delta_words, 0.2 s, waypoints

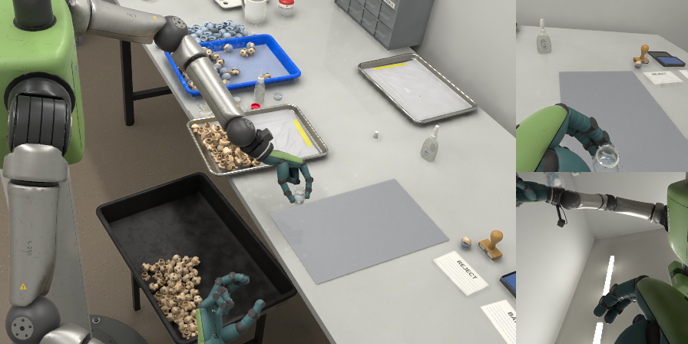R 66 975 778, 69 -62 38, -53 -7 85, 46, tips 15 16 124, 23 78 126, 7 78 125, -10 40 66, -21 39 60. L 202 1146 1239, 32 72 -61, -88 0 -47, 25, tips 16 -25 125, 24 -64 126, 6 -66 125, -10 -43 56, -22 -42 51. Camera 1233, 5 65 75, 100 -8 0

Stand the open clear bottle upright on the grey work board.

R right 0 open 1t500500500i500499499m500500500r500500500l500500500 L right 9 down 24 tipaway 0 close 15t501482495i498510497m500508497r500500500l501501501
